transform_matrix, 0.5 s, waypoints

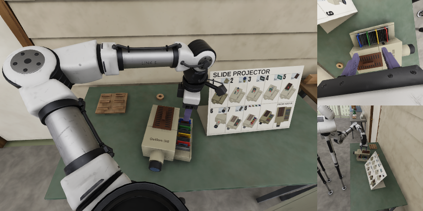R 551 -233 199, 0 0 -100, -88 47 0, 60. Base. Camera 245 -24 619, 64 -20 -74, -30 -95 0
matrix: -0.468 -0.884 0.003 0.551 -0.884 0.468 0.003 -0.233 -0.004 -0.002 -1.000 0.199; gripper: 0.060
base: 0.000 0.000 0.000

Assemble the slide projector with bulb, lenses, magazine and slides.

done
